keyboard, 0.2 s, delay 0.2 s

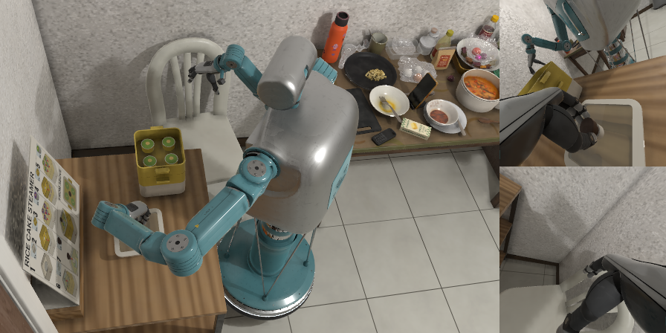R -5 1492 1416, 0 100 0, -88 0 47, 96, tips 15 -12 123, 21 106 124, 4 106 125. L -183 1527 820, 0 100 0, -51 0 -86, 26, tips 15 -25 124, 24 -66 125, 6 -66 125. Base. Camera 1624, 9 81 57, 99 -12 0

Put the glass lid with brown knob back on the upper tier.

L> d2 r45 w12 x15
